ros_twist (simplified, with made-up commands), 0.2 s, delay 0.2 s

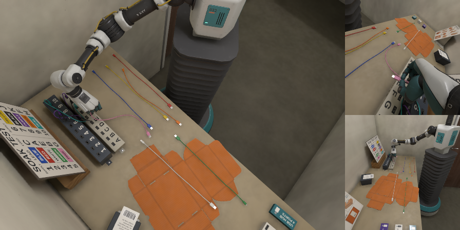R 387 -492 937, -11 0 -99, 46 89 -5, 0, tips 18 38 106, 19 52 108, 6 44 67, -10 42 59, -21 41 53. Base. Camera 867 -174 2041, -41 5 -91, -11 99 11

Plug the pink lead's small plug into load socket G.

twist: {linear: {x: 0.064, y: 0.064, z: 0.000}, angular: {x: -0.01, y: -0.02, z: 0.17}}
gripper: {position: 0.000}
thumb: {thumb_x: 0.000, thumb_y: 0.000, thumb_z: 0.000}
index: {index_x: 0.000, index_y: 0.000, index_z: 0.000}
middle: {middle_x: 0.000, middle_y: 0.000, middle_z: 0.000}
ring: {ring_x: 0.000, ring_y: 0.000, ring_z: 0.000}
little: {little_x: 0.000, little_y: 0.000, little_z: 0.000}
cmd_vel: {linear: {x: 0.016, y: 0.004}, angular: {z: -0.17}}
